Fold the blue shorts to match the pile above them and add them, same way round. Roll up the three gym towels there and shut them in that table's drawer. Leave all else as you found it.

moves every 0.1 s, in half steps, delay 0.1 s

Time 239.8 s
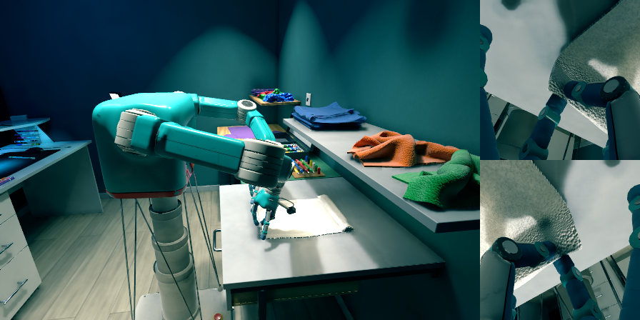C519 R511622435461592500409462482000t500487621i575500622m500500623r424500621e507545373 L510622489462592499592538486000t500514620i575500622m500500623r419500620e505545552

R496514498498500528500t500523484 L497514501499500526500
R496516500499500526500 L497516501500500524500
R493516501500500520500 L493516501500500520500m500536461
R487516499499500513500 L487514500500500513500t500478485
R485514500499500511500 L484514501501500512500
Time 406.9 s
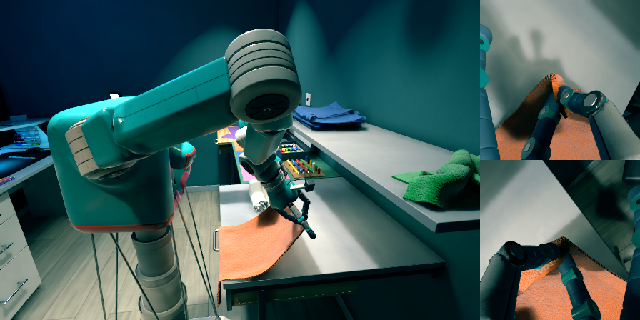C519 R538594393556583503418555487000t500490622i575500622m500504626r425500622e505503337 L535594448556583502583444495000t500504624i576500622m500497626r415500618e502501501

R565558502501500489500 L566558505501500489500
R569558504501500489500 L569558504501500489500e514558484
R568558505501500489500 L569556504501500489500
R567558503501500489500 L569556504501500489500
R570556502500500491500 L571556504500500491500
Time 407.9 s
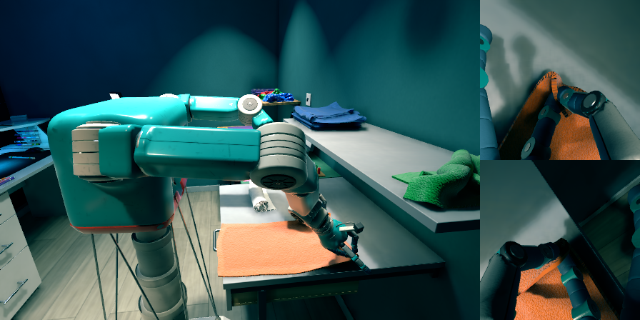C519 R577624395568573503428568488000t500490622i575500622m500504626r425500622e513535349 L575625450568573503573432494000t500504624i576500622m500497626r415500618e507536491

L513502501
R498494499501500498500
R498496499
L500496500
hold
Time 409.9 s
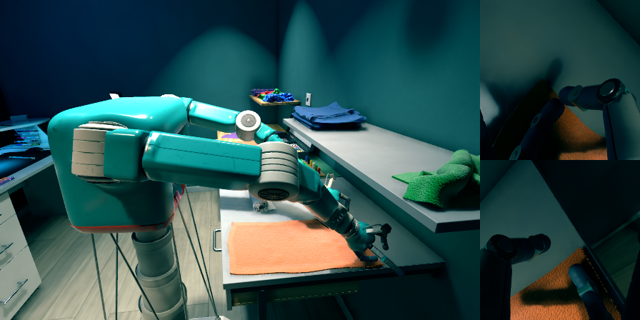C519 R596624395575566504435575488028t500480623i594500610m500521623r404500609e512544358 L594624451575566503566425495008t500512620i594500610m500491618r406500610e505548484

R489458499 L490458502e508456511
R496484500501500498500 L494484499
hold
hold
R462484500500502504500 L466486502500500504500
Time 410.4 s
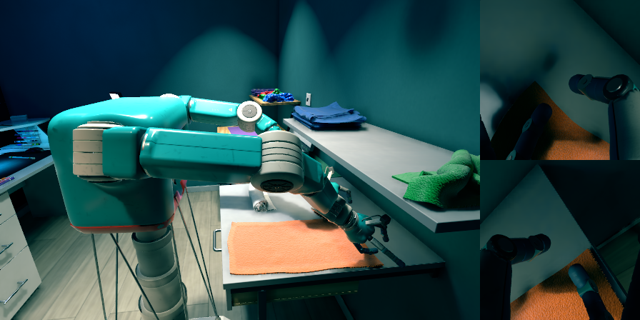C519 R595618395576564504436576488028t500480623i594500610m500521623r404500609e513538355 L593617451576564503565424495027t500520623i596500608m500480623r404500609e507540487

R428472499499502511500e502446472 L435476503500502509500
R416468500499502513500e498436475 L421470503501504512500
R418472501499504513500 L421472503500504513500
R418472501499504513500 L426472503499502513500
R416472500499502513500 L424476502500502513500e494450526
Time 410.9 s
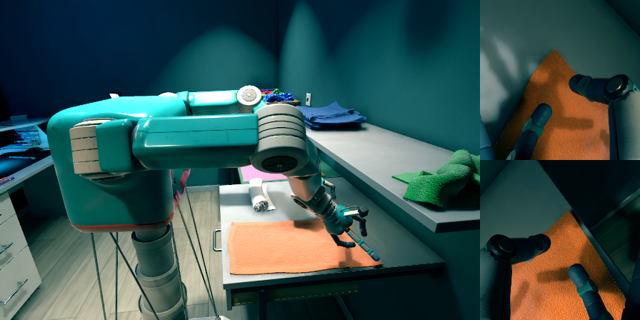C519 R577612396570571502429570490028t500480623i594500610m500521623r404500609e513526349 L575611451570571502571430493027t500520623i596500608m500480623r404500609e508526494

R414478500499500517500 L417478499501502516500e493450514
R411486496499500522500 L411486496501502521500e493458510
R412488494498498523500 L412490494502502523500e493464510
R410492495498496523500 L410492493502504525500e492464507
R410490493498496523500 L408490494500504524500e491464505
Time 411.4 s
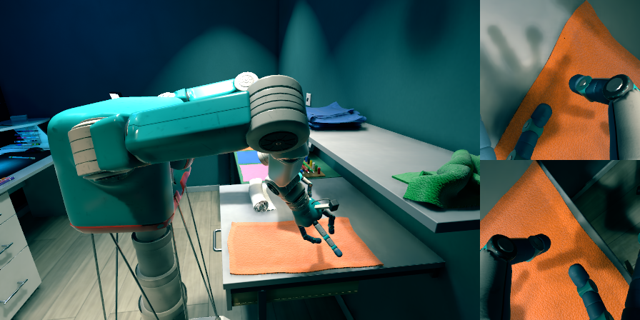C519 R552608395556583501418556488028t500480623i594500610m500521623r404500609e511515344 L552608451557582501582444490027t500520623i596500608m500480623r404500609e506514499

R409490493496498522500 L410490495501502522500
R410490495496498522500 L410490493502502523500
R409492497498496523500 L410492495502504523500
R404504497499496522500 L403502494501504521500e497490496
R396516500498496519500 L395516497501504521500e501500489
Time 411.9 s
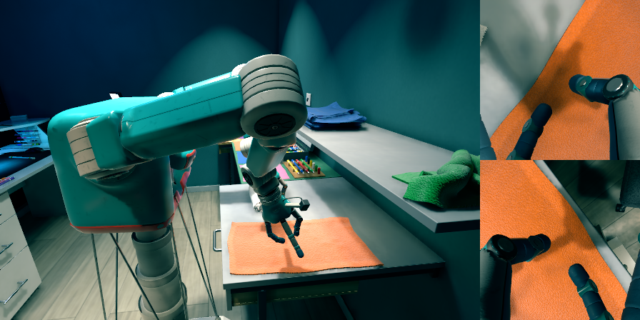C519 R527607394537593501408537484028t500480623i594500610m500521623r404500609e508508341 L526607450538593500592463487027t500520623i596500608m500480623r404500609e504507501

R393522503498496519500 L393522498501504521500e504514486
R395522504498496519500 L394522499500504518500e506520487
R392522505500496520500 L393522498500504518500e508524484
R397524503499496517500 L398524496500504518500e508530477
R420542502500498515500 L419542498501502516500
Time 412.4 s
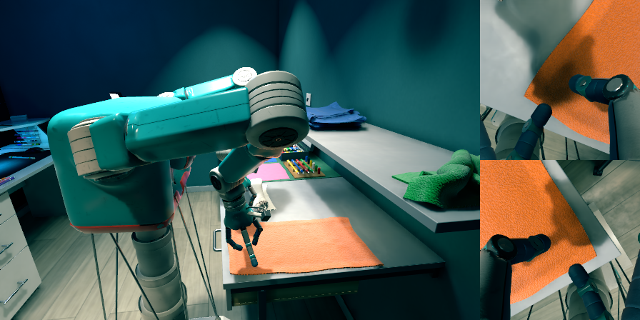C519 R497614395521598500404520480028t500480623i594500610m500521623r404500609e510514344 L497614449521598500596479483027t500520623i596500608m500480623r404500609e505510497

R446556501499500511500 L445558499501500512500
R473540501499500506500 L471542500
R491512500
hold
hold
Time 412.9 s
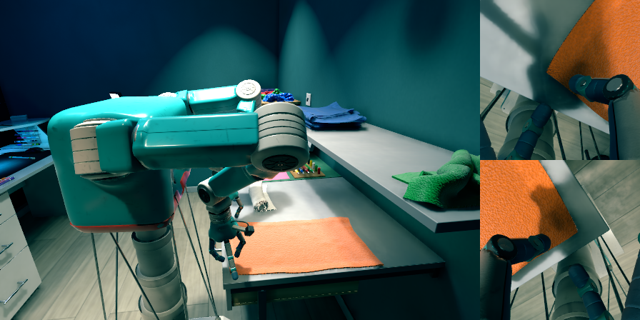C519 R487623395514599500403514480028t500480623i594500610m500521623r404500609e513525349 L487623449514599501597486482027t500520623i596500608m500480623r404500608e507521493

R500498500
hold
R500498500 L500498500
hold
R500498500 L500498500
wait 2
R502508501501496503500 L503508499499506502500
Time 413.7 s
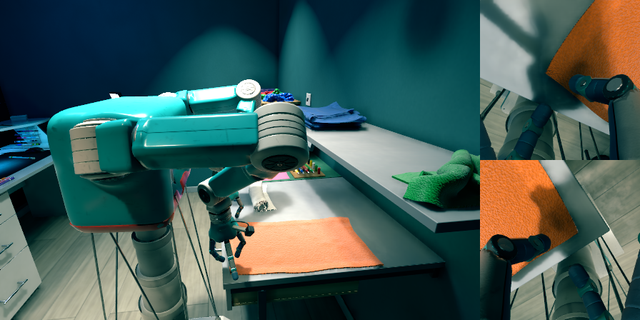C519 R488623395514599500403514480028t500480623i594500610m500521623r404500609e513525349 L487623449514599501597486482027t500520623i596500608m500480623r404500608e507521494

R504518500500492504500 L505518498500510504500
R504520500498492504500 L504520500500512504500
R504520502498492504500 L504520500500512504500
R504518502501494503500 L503518499500508504500e501510494
R503516499501496503500 L503516499501504503500e502508490
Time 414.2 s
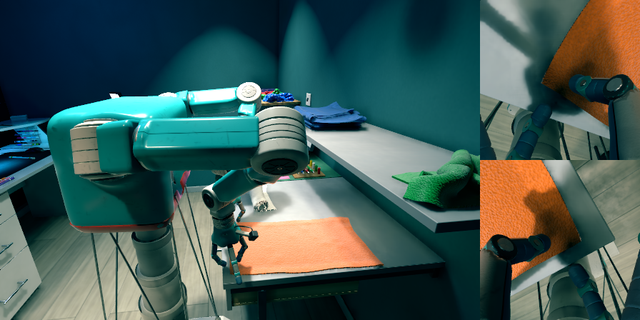C519 R489628395511599500404510474028t500480623i594500610m500521623r404500609e513528349 L489628449511599500596489474027t500520623i596500608m500480623r404500608e507523494

R503514499499498502500 L503514499501504503500
R502512501499498502500 L502512501
hold
R498500499 L498500499
hold
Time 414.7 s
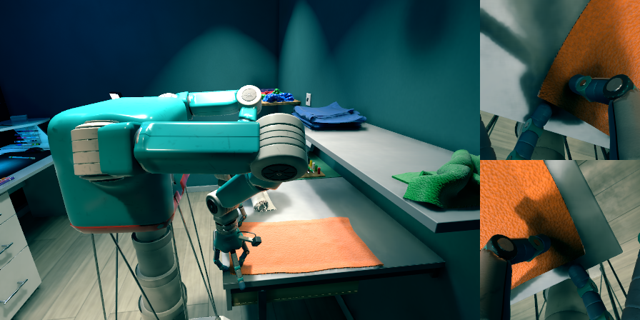C519 R490632395509600500405508471028t500480623i594500610m500521623r404500609e513530349 L489632449509600500595492471027t500520623i596500608m500480623r404500608e508526492

hold
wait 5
Rt500506500i502500498m500495500 Lt500495500m500505500
hold
Rt500506500m500495500 Lt500495500m500505500
Rt500506500m500494500 L497498501t500495500m500505500
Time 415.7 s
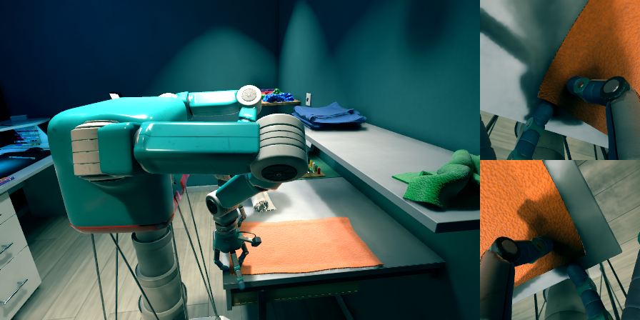C519 R490632395509600500405509472021t500483624i594500610m500518623r404500609e513530349 L489632448509600500595491471021t500517623i596500608m500483623r404500608e507526492

R500500500t500506500m500495500 L497500501t500495500m500505500
Rt500506499m500494499 Lt500494500m500506500
R498502499t500507499m500494499 L498502499t500494499m500506499
Rt500506499m500494499 Lt500494499m500506499
R498502499t500503500m500494500 Lm500506500
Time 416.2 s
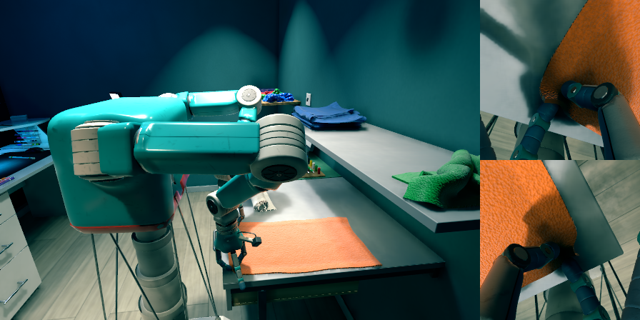C519 R490632395509600500405509472007t500491624i594500611m500511623r404500609e513530349 L489632448509600500595491471007t500510624i596500608m500490623r404500608e508526492

Rt500500499m500493499 Lt500500499m500505500
R496502498m500492499 Lt500501500m500507501
Rm500491501 Lm500508501
Rm500491500 Lt500499499m500508500
Rt500508496m500487494 Lt500486492i498500502m500518486r502500502
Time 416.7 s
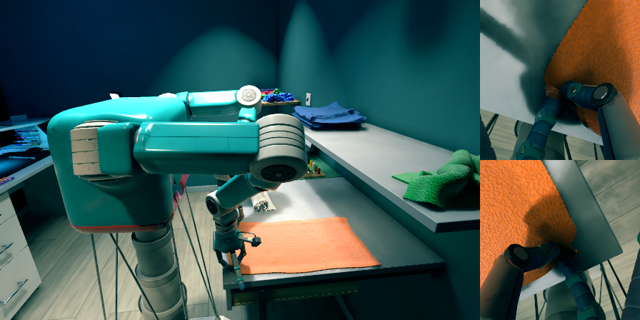C519 R489632395509600500405509472003t500490624i594500611m500506626r404500609e513530349 L489632448509600500595491471003t500512624i596500608m500496626r404500608e507526492

Rt500518489i500500499m500476479r503500502 Lt500474483i496500504m500531470r505500504
R502500501t500526481i497500502m500467464r505500504 L502502501t500468475i495500504m500538456
R500500500t500527478i495500504m500465459r505500504 Lt500471477i495500504m500540458r505500504
Rt500525479i496500503m500464460r505500504 Li495500504m500540458r505500504
R500500500t500524480i497500502r505500504 Li495500504r505500504
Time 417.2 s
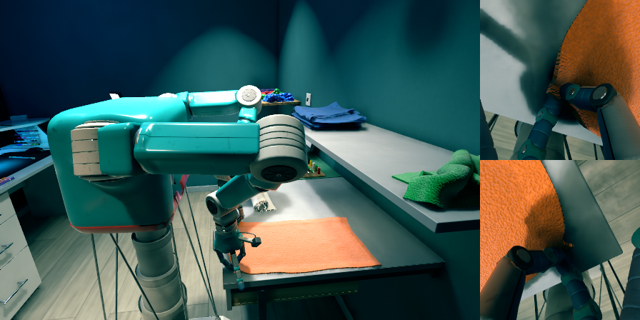C519 R490632395509600500405509472000t500496621i589500615m500502624r408500612e513531349 L489632448509600500595491471000t500509623i591500613m500496625r409500612e508526492

Rr506500504 Li494500504r506500504
R500502500t500522482r506500504 Li494500504r506500504
Ri501500499r506500504 Lr506500504
Rr506500503 Li495500503r505500503
Rr505500503
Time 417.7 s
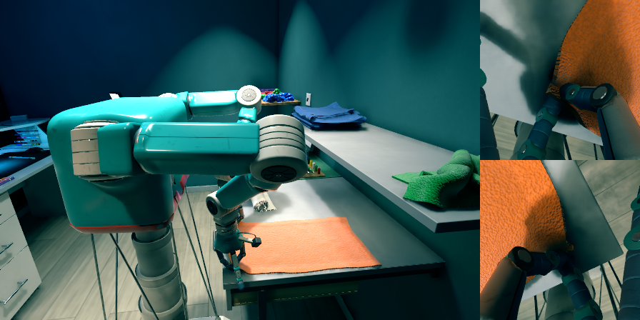C519 R490632395509600500405509472000t500498620i583500619m500502624r416500618e513531349 L489632448509600500595491471000t500509623i584500618m500496625r417500618e508526492

Ri503500498r504500502
Rr504500502 Li498500501r502500501
hold
R500496500499500502500t500518485i503500498m500466466r501500500
R498494499500500504500t500505495i506500496m500484484r492500495 Li499500500
R497492501499500506500t500488502i511500492m500509497r486500492
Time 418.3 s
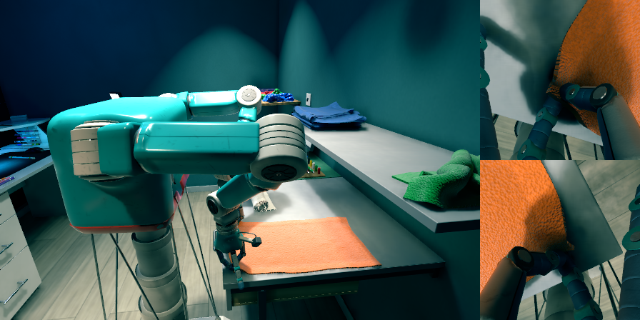C519 R490632395508600500404507472000t500498619i582500620m500503624r422500621e513530349 L489632448509600500595491471000t500509623i579500620m500496625r420500620e508526492

R497490501499500506500t500482504m500517500r485500491 L499502502500500500500i498500501
R499490502499500506500r489500492 Li497500501
R502494501500500504500m500512502 Lr501500500
R502496501500500504500r496500497
R503498499t500499500 Lr502500501
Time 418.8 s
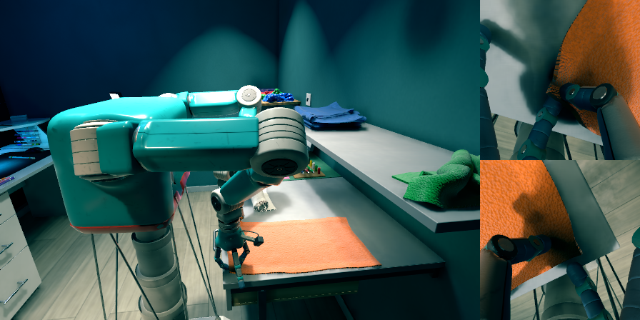C519 R489631395502600500404502472026t500480623i590500614m500519623r405500610e513528349 L489632448509600499595492471000t500509623i576500622m500496625r421500621e508526493

R503498499501500503500i503500497 Lr503500501
R502498501501500503500
R502500501499500502500i504500497
R500504500
R498506499i503500498
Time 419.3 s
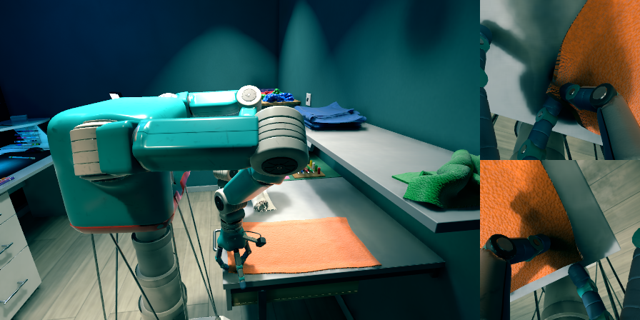C519 R490631395500600500404500471028t500479623i591500613m500520623r405500610e513527349 L489632448509600499595492471000t500509623i575500622m500496625r424500621e508526493

Ri503500497
Ri504500497
hold
hold
R500500500
R500504500
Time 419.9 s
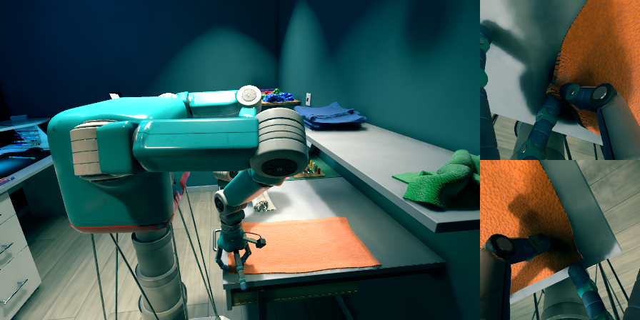C519 R490632395500600500404500471028t500479623i596500609m500520623r405500610e513528349 L489632448509600499595492471000t500509623i575500622m500496625r424500621e508526493

R500506500
R498498499 L500498500
hold
Rm500501500
hold
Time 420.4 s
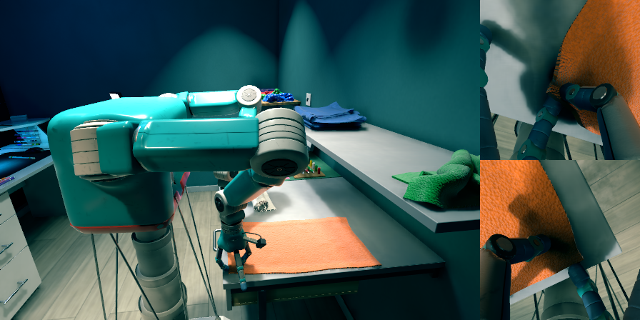C519 R490632395500600500404500471027t500480623i596500609m500520623r405500610e513528349 L489632448509600500595492471000t500509623i575500622m500496625r424500621e508526493

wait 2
R498494499
R497490501501500498500
R495490502500500496500
R493494501501500494500
R490496502
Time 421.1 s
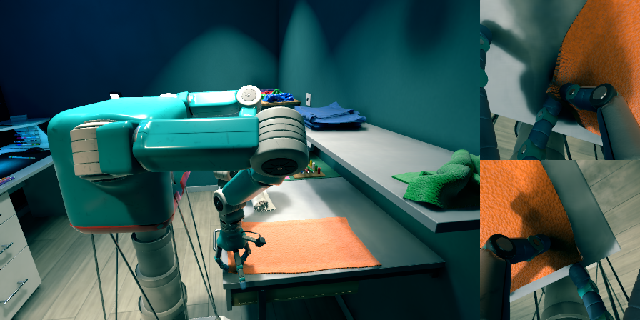C519 R490631395502600500404501472029t500479623i596500609m500521623r405500610e513527349 L489632448509600500595492471000t500509623i575500622m500496625r424500621e508526493

R488498501500500496500
R493502501
R497504501
R498506499
R498506499
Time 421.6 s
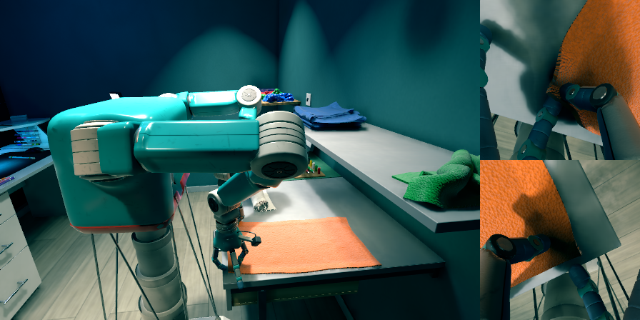C519 R488632395505600500404504471029t500479623i596500609m500521623r405500610e513529350 L489632448509600500595492471000t500509623i575500622m500496625r424500621e508526493

hold
hold
Rt500504500m500496500
Rt500505500m500495500
Rt500505500m500495500
Rt500505500m500495500
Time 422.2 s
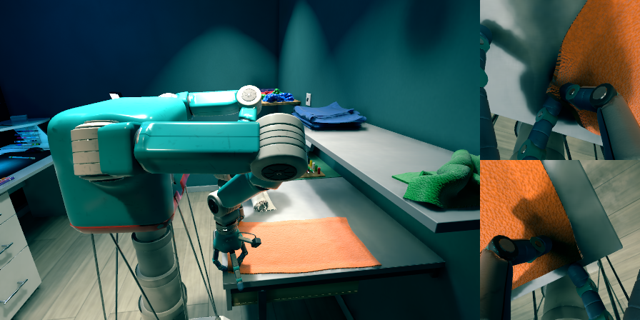C519 R488632395505600500404505471023t500482623i596500609m500519623r405500610e513530350 L489632448509600500595492471000t500509623i575500622m500496625r424500621e508526493

Rt500505500m500495500
R498502499t500505500m500495500
Rt500505500m500494500
Rt500502500m500494500
Rt500499500m500493499
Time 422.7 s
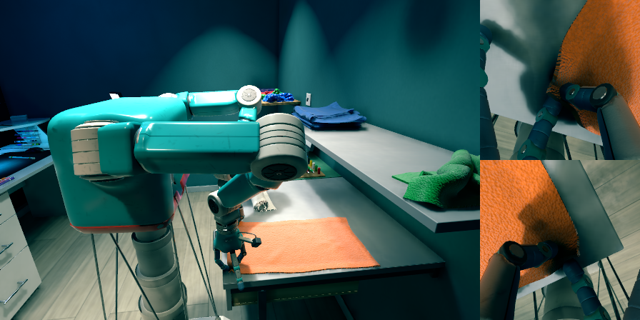C519 R489632395505600500404505471011t500489623i596500609m500513624r405500610e513530350 L489632448509600500595492471000t500509623i575500622m500496625r424500621e508526493

Rm500492499
R498502499m500492499
Rm500491501
Rm500491500
Rt500506497m500486495
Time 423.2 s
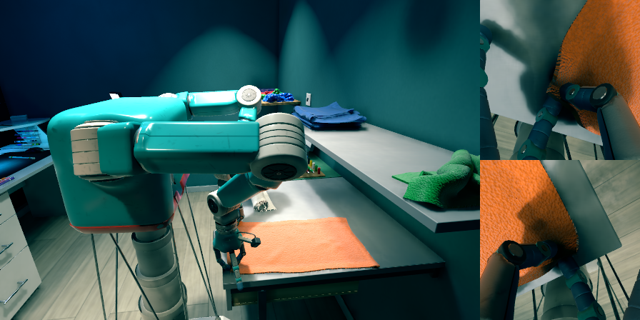C519 R488632395505600500404504471006t500487623i596500609m500506625r405500610e513530350 L489632448509600500595492471000t500509623i575500622m500496625r424500621e508526493

R503502499t500519489i496500503m500475479r501500501
Rt500528480i495500504m500465462r504500503
Rt500530478i495500504m500463457r506500505
Rt500528479i495500504m500463458r506500504
R497500501i495500504m500462459r505500504
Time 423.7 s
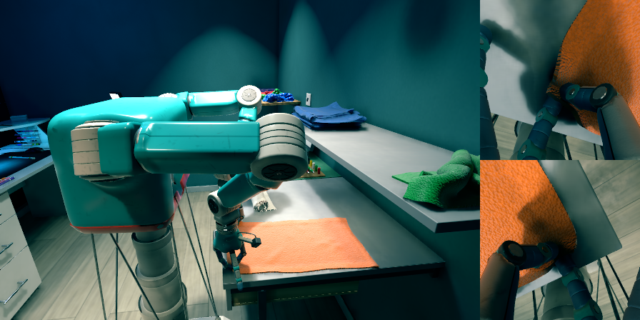C519 R488632395505600500404505471001t500489622i592500612m500503624r409500613e513530350 L489632448509600500595492471000t500509623i575500622m500496625r424500621e508526493

Ri494500504r506500504
R498500499i494500504r506500504
R498502499i494500504r504500502
Ri494500503r503500502
Ri494500503r503500502
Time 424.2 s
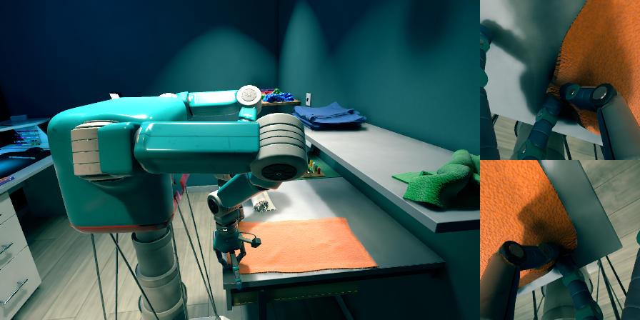C519 R488632395505600500404505471001t500489622i584500618m500503624r417500618e513530350 L489632448509600500595492471000t500509623i575500622m500496625r424500621e508526493

Rr504500502
Ri495500502r501500501
hold
R500500500r500500499
R501494498501500503500r497500498 L499492502500498504500
R503488499500500504500r498500499 L499486502500498509500
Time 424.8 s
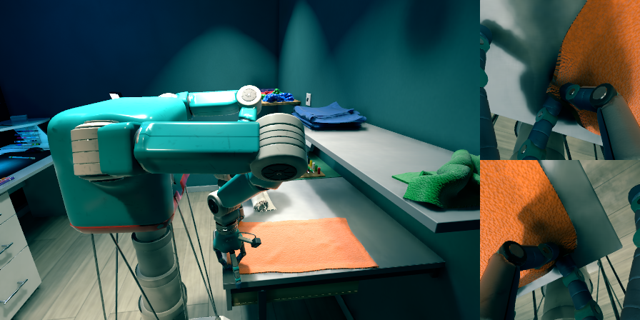C519 R488632395505600500404505471001t500489622i576500621m500503624r419500620e513530350 L489632448509600500595492471000t500509623i575500622m500496625r424500621e508526493

R505484498499500506500r502500501 L500484500499498511500
R507482499501500507500r501500501 L500484500501498512500
R511484496500500513500 L505486503501498516500
R513486495498500519500 L513486501500498520500t500472478
R514488498499500522500r498500498 L514486502499500522500
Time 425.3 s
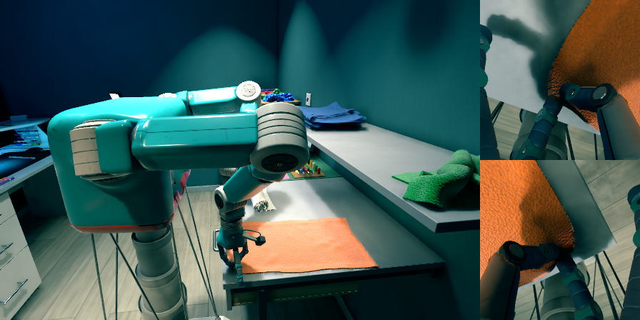C519 R490629395497600500404497472001t500490622i575500622m500504624r418500619e512525348 L489629449497600500596503473000t500509623i575500622m500496625r424500621e507522495

R516488499500500524500 L516488503499500522500
R519490498500500524500t500526480 L517492501500500524500
R520492500499500526500 L521494499499500526500
R520496500500500529500 L522496501500500529500
R520496500501500527500 L522496501500500529500
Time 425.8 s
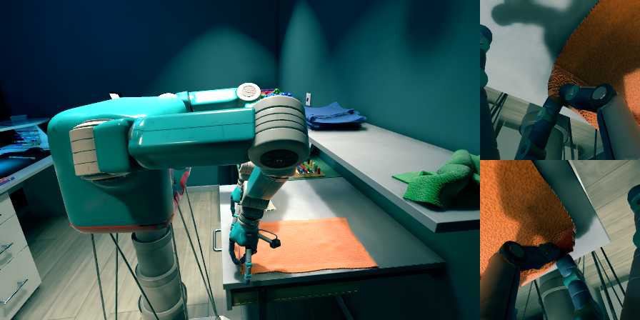C519 R495627394475597499407475472000t500490622i575500622m500504624r420500620e512523344 L494626449475597500593524474000t500508622i575500622m500496625r424500621e507525502

R521498499501498527500 L521500499499500526500
R522502499501498527500 L522502501499500526500
R522504501498500528500 L522504501501502527500
R522504501498500528500 L522506499501502527500
R527510499499500530500e501552522 L529510500499500530500
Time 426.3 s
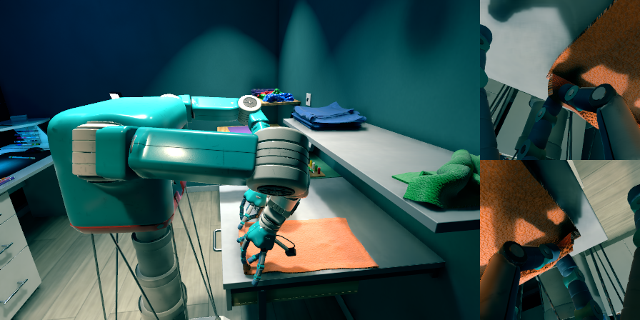C519 R500627394450587499417452472000t500490621i575500622m500504624r420500621e511535341 L500626449450587499584548473000t500508622i575500622m500495625r424500621e507537505

R529512498501500531500e499554530 L529512500499500530500
R520508500501500521500 L518508500500500520500
hold
Rt500525481
hold
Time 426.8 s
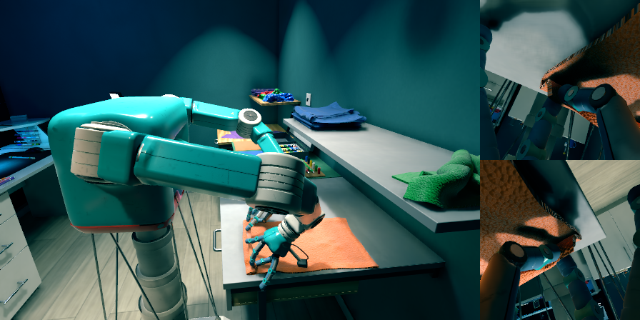C519 R506629394433574500429435471000t500491621i575500622m500504625r420500621e511545346 L505628449433574499572564473000t500507622i575500622m500495625r424500621e506548499

hold
hold
R500494500499500488500t500523484i502500499m500465464r495500497 L500496500501500489500t500476482i502500499m500537463r499500500
R502494501499500478500t500510493i508500496m500482483r494500496 L503496499500500480500t500490492i509500495m500520482r491500496
R504494502498500475500t500495500i515500491m500506496r489500492 L504496500500500476500t500506499i513500493m500495495r487500493
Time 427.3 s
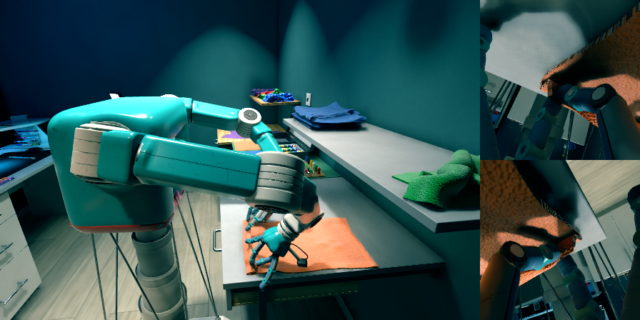C519 R506629394435576500427438472000t500491621i575500621m500504625r419500620e511543345 L505629449436577499574562473000t500507622i576500621m500495625r424500621e506547500

R504494502498500475500t500489502i514500492m500515499r486500489 L505496498501500474500t500513501i516500490m500485498r486500491
R504494500500500471500t500486504i511500493m500516500e503458495 L505496498503500470500t500515504i513500491m500484499r490500493
R504494500500500467500t500491502i507500495 L506496501502500468500m500487501r492500493
R506494501501500465500t500498501i505500496m500505501 L506494501500500467500t500503501i504500496m500495501r495500495
R506496501501500465500t500501500r498500498 L504494500500500467500i502500498
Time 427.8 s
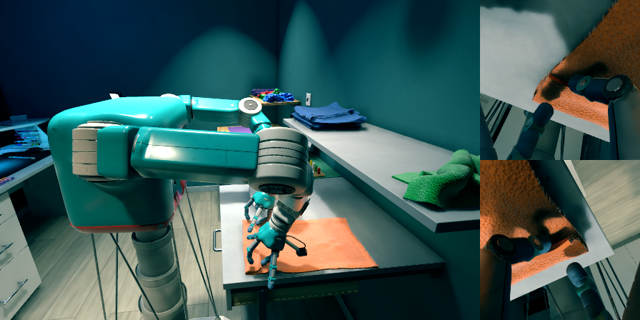C519 R508628394458591499413460472027t500479623i593500612m500520623r407500612e512533343 L508629449458591500588541474027t500521623i594500610m500481622r406500611e507537503

R504494500500500467500r498500498 L504492500500500467500r497500497e501446487
R503492499500500467500i501500499 L503490499500500467500t500499500e500444480
R503490499500500467500r498500498 L503490499500500467500
R503488499501500470500e498456528 L503490499501500470500
R497480501501500470500 L497478501501500470500
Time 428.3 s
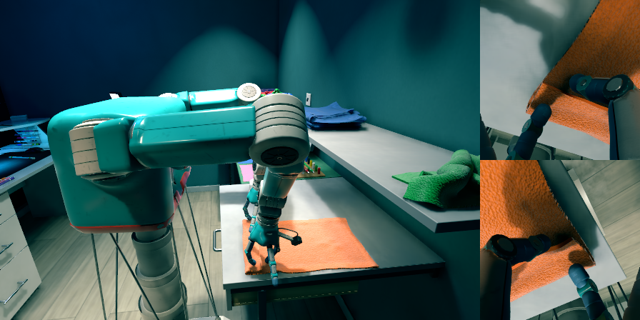C519 R510627394489599499405489472028t500480623i596500609m500521623r408500612e512521347 L510628449489599500596511474028t500520623i596500609m500479623r407500612e507523499

R489470499499500469500r495500496 L488468501501500470500
R474476499499500473500 L471476500500500476500
R461490499500500480500r495500495 L461492499500498480500
R455498501500500485500r497500497 L456498499501498483500
R460498501500500485500 L458498500500500485500e500506480
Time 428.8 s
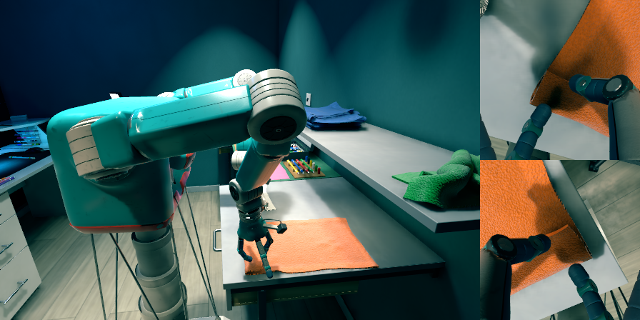C519 R506623394514599499405513471028t500480623i596500609m500521623r405500610e511514352 L506623449514599501596487474028t500520623i596500609m500479623r407500612e505512491

R475496502r497500497 L473498501
hold
L498498499
hold
R498498499
